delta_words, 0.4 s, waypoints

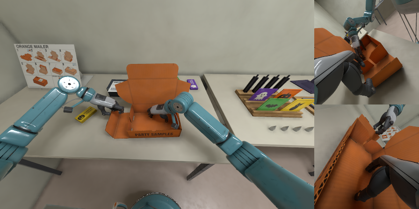R 6 486 348, 5 98 18, -92 -2 38, 76, tips 12 -1 124, 19 89 125, 4 91 125. L -218 431 333, 13 99 2, -99 13 -5, 26, tips 15 -20 105, 16 -79 108, 6 -43 74. Base. Head 5 47. Camera 503, 0 73 68, 100 0 0

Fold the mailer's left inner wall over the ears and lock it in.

R right 1 down 15 near 2 tipnear 1 tipright 1 close 18t504510501i502497500m500499500 L left 52 down 4 away 2 tipnear 1 ccw 6 tipleft 1 open 4t500504501i500500500m500500501 B500500500
